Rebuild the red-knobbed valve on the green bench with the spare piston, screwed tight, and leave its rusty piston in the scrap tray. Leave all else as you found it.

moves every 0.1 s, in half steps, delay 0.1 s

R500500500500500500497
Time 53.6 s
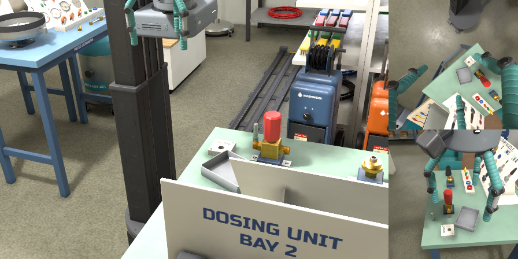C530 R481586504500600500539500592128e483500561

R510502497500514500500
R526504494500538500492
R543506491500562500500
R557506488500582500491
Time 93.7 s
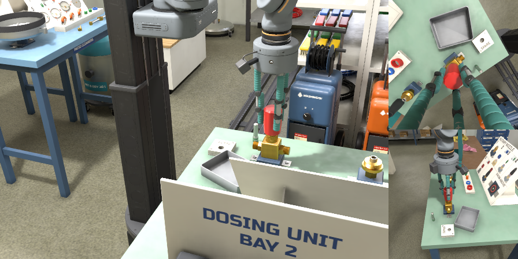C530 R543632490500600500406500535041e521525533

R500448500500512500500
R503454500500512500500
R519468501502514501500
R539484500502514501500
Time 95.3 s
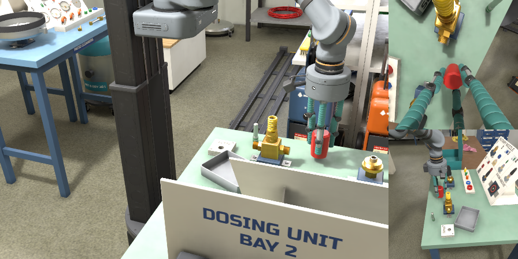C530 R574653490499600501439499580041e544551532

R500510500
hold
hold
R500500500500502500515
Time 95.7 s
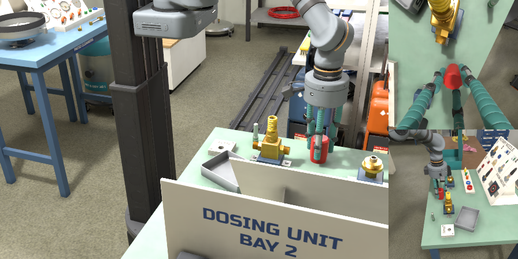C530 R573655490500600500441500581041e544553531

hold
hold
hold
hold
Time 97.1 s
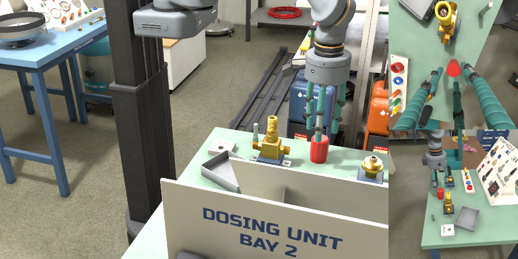C530 R572639490500600499442501581051e541541534

R421438498502500501497
R408456499
R408474499
R420492500
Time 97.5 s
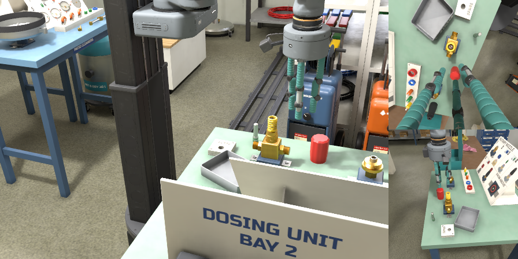C530 R557625490500600499441501581042e530527536

R437508500
R463526501
R483540500
R496552499
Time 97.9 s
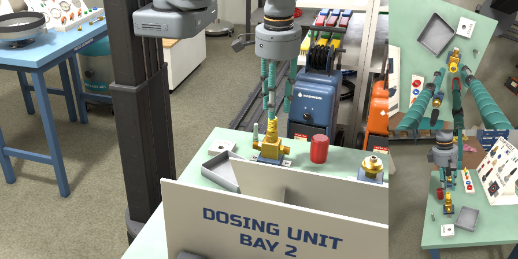C530 R543626490500600500441500581042e522523536

R500554500
R500544500
R500530500
R500514500
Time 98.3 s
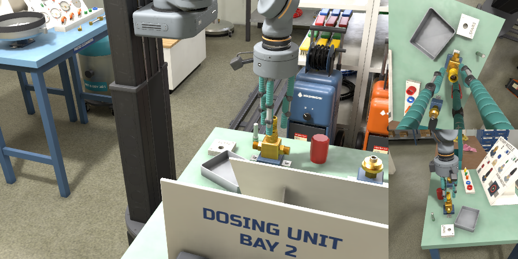C530 R543637490500600501441499581042e524528532

hold
hold
R500500500498500499481
hold
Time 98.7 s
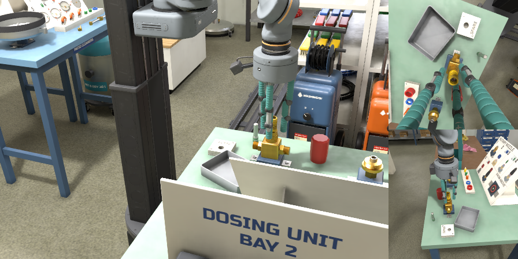C530 R543639490500600500441500581042e524529532

hold
hold
hold
hold
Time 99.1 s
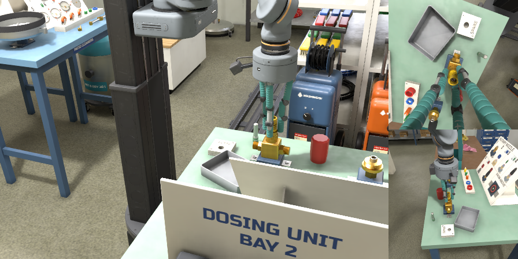C530 R543639490500600500441500581026e524528532

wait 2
R500496500500512500500
R500494500502522501500
R500486500502516501500
R500478500500506500500
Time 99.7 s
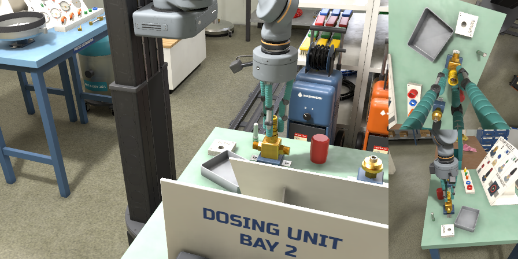C530 R543638490500600500448500585026e524528532

R500468500
R499464502
R500462500
R500464500
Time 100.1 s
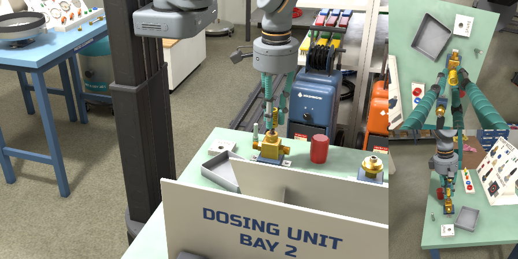C530 R543632490500600500450500587026e523525534

R504462505
R509462511
R523462526
R536468540
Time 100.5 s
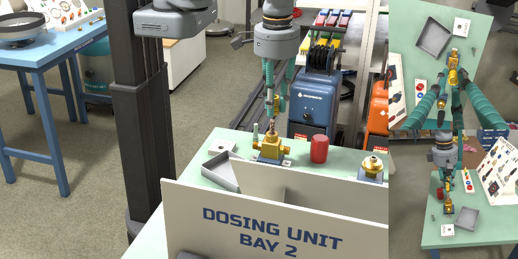C530 R544624491500600500450500587026e522521537

R540488547
R538516546
R536550540
R530576533
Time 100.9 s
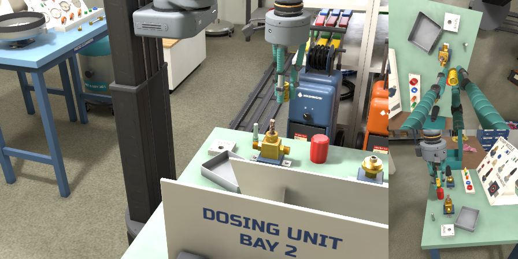C530 R552622500500600500450500587026e527518544

R522594525
R515602518
R508600510
R502590504
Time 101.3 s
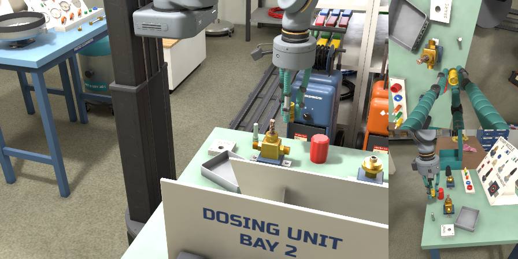C530 R557641506499600500450499587026e535526540

R500574500
R500554500
R500536500
R500520500
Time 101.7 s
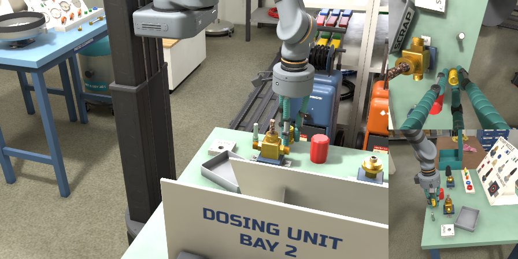C530 R557657506500600500450500587026e539536535

R500510500
hold
hold
R498500499500500500513
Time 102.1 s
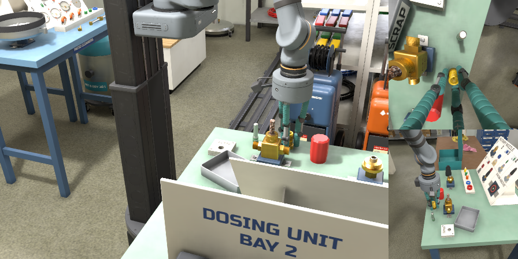C530 R557660506500600500450500587026e539538534

hold
hold
hold
hold
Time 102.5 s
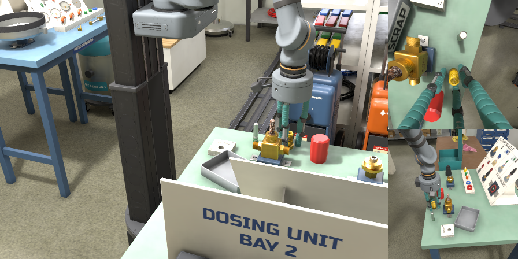C530 R557660506500600500450500587039e539538534

hold
R500484500
R500464500
R500436500
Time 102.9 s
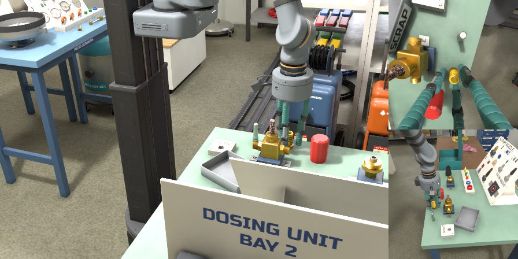C530 R557658506500600500450500587039e539537535

R500416500500500500494
R495402494
R488400486502500501489
R475408470
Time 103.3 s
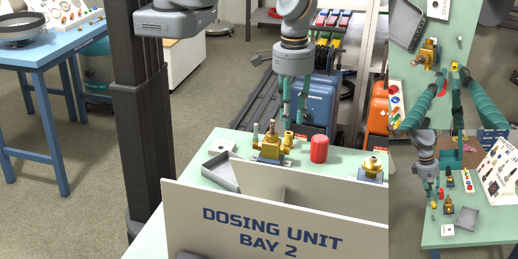C530 R557639505500600499450501587032e535526540

R464422458
R452452447
R448482442
R457508450
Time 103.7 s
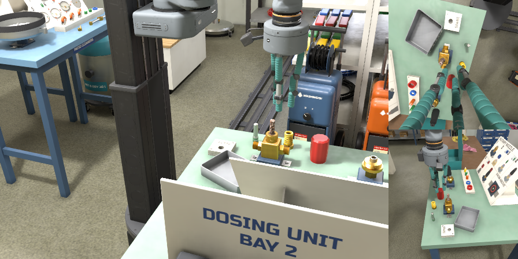C530 R548625496500600500450500587028e526520541

R471526465
R487540484
R496546495
R500542500
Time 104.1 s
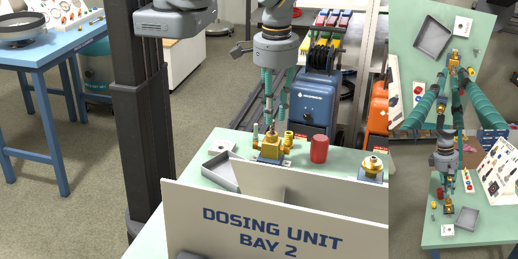C530 R543632490500600501450499587028e523525534

R500530500
R500514500
hold
hold
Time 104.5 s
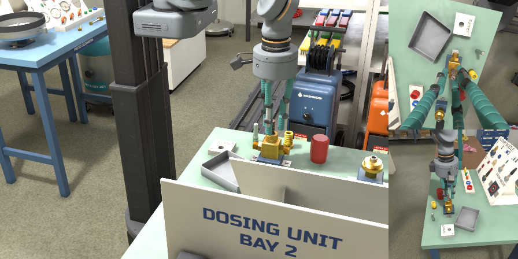C530 R543637490500600500450500587028e524528532

R500500500500500500472
hold
hold
hold
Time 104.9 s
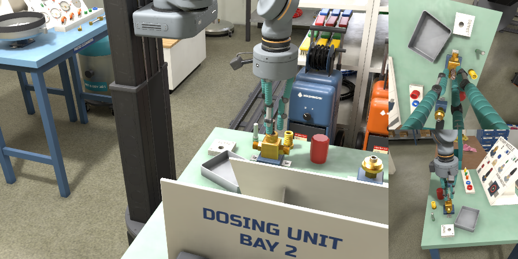C530 R543637490500600500450500587019e524528532

hold
hold
hold
hold
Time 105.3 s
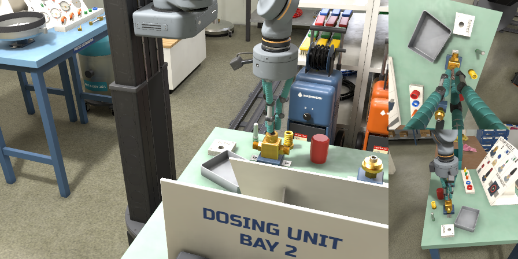C530 R543637490500600500450500587011e524528532

hold
hold
R500486500
R500474500
R500466500
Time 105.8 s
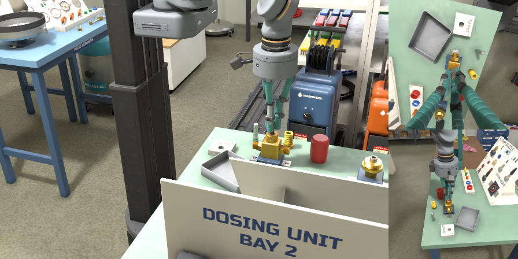C530 R543636490500600500450500587011e524527533

R500466500
R495470497
R484478491
R466494479
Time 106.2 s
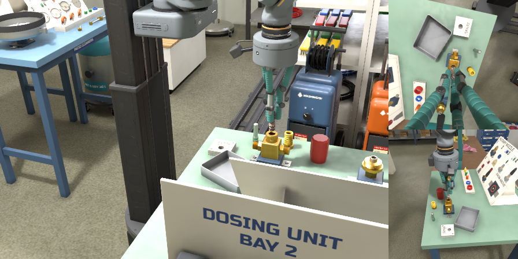C530 R543629489500600500450500587011e522524535

R449514469
R434532461
R428542457
R429550458
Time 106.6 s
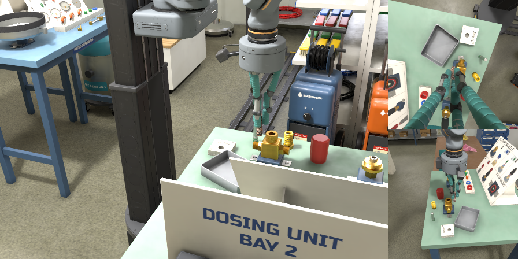C530 R533631484500600501450499587011e516526530

R438552464
R455550473
R471546482
R487544491
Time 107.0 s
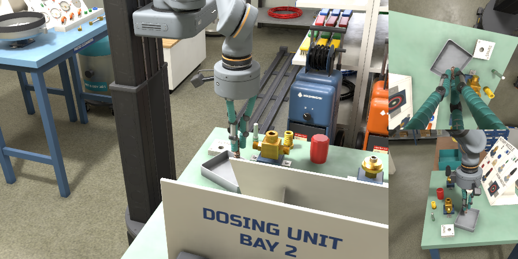C530 R519642476500600501450499587011e508535522

R495542497
R500532500
R500520500
R500510500
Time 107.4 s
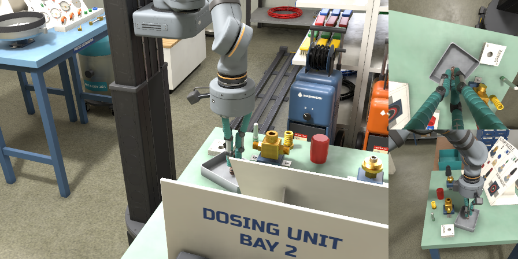C530 R517651475500600500450499587010e508540519

hold
hold
R502500501500500500516
hold
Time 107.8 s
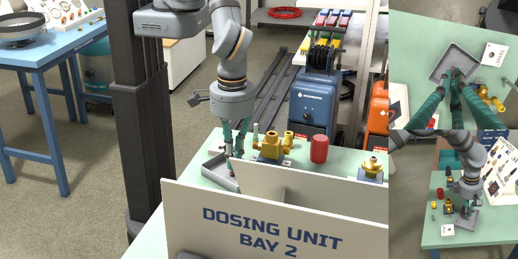C530 R517652475500600500450500587010e508541519

hold
hold
hold
hold
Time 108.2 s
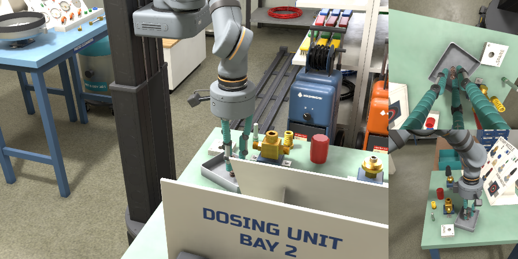C530 R518652475500600500450500587027e508541519

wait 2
R500486500
R500470500
R500458500
R501454506500500500503
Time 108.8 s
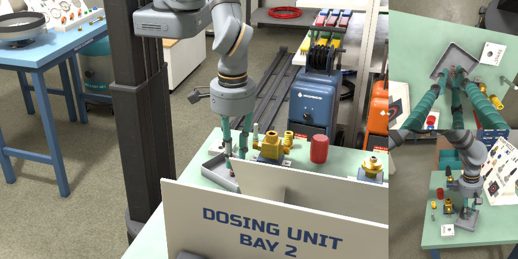C530 R518649475500600500450500587027e508539520

R508458520
R518466537500500500506
R530474562
R539480581502500501504
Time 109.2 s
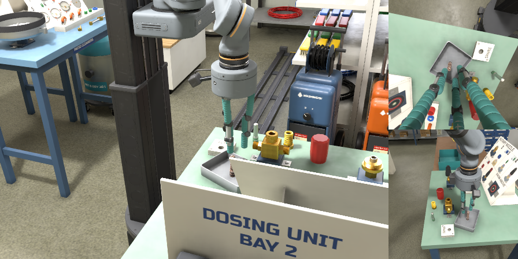C530 R519640479500600499450501587033e509531525

R542486590
R543494591
R542502590
R538508585
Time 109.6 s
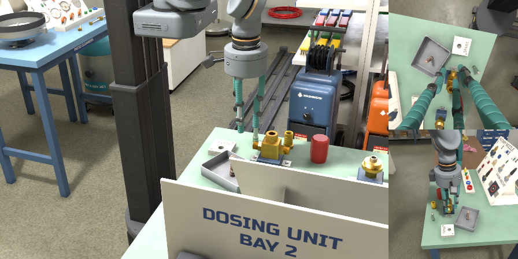C530 R528637497500600499450501587037e515520535

R531514571
R525518554
R516520533
R507518517
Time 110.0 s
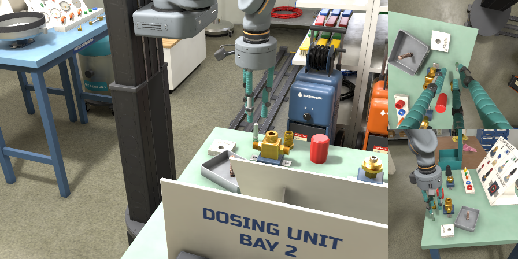C530 R536641514500600499450500587037e523517542

R503512507
hold
hold
hold
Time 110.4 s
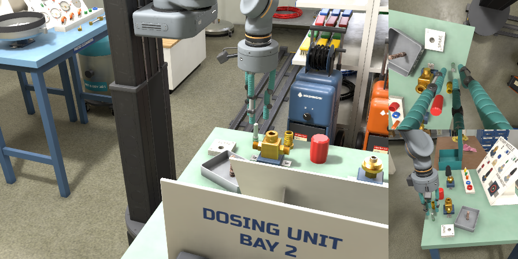C530 R536643515500600500450500587037e524518542

R500512497
R498526496500500500494
R498538499
R498542499498500499490
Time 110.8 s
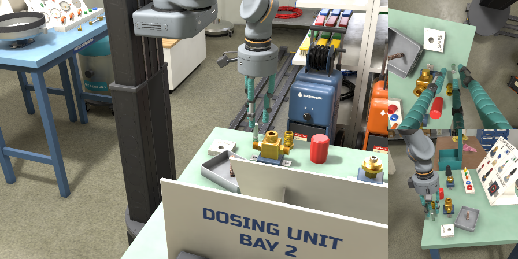C530 R536646514500600500450500587034e525520540

R500536500
R500522500
R500510500500500500500
hold
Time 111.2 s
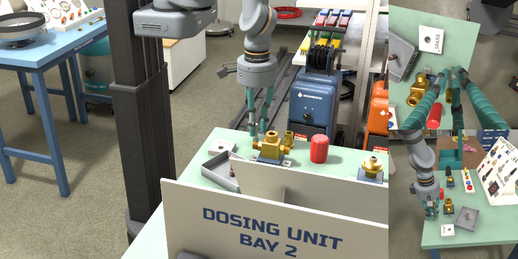C530 R536653514500600500450500587027e526525536

hold
R500500500500500500473
hold
hold
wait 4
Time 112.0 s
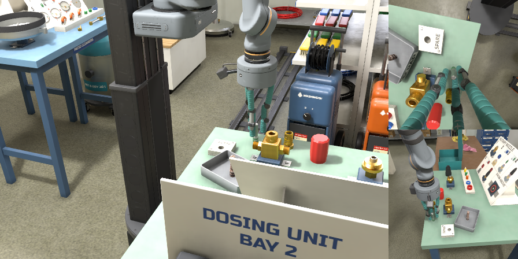C530 R536653514500600500450500587023e526525536

hold
hold
hold
hold
